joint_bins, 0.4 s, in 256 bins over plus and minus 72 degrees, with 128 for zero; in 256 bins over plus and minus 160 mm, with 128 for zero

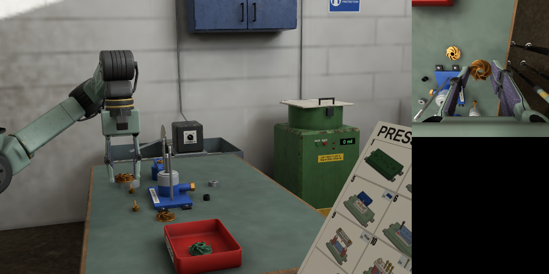R joints -40 114 65 112 57 102 7, 578 -155 120, 0 -1 -100, -100 -4 0, 44. Torso joints 550. Base. Camera 582 -1113 370, 19 96 -18, 98 -20 -3

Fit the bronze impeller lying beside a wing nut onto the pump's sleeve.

124 131 121 108 127 143 144 74 128 128 128 128
